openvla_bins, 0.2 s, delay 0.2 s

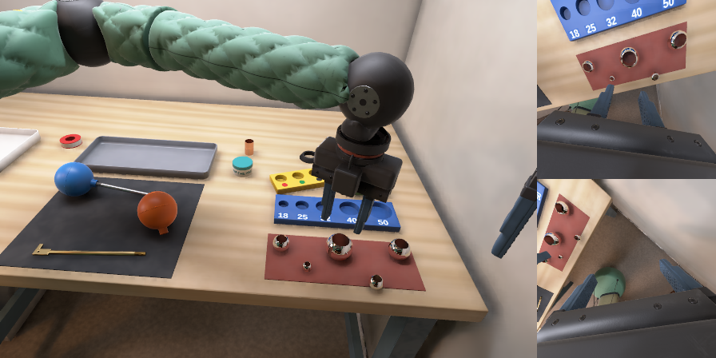R 280 90 301, -4 81 59, 74 42 -52, 110. L 118 61 524, -5 80 59, 85 34 -40, 44. Camera 1346, 4 -80 -59

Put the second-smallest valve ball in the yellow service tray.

128 128 128 128 128 128 255 146 149 134 127 125 126 101
